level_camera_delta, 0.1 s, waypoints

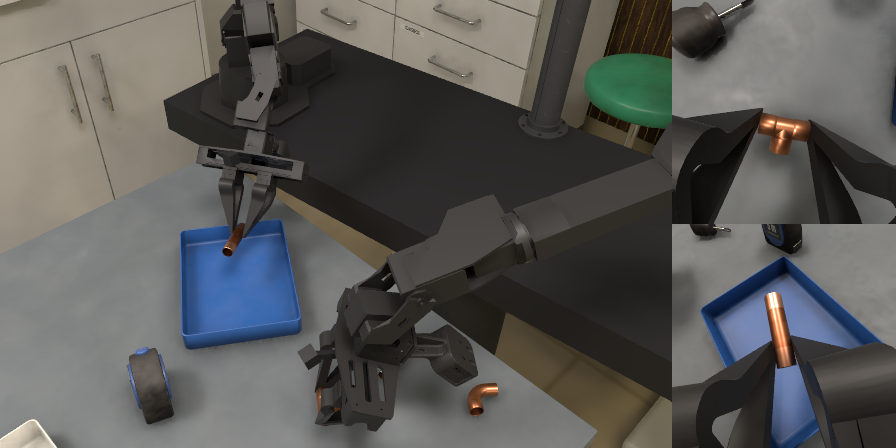R -129 590 667, -18 71 -68, -97 -2 22, 14. L -9 606 403, -38 93 -1, -3 -1 100, 38. Camera 663, 0 66 75, 100 0 0

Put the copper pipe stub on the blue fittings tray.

R500520490500500500490 L500515500501500500490
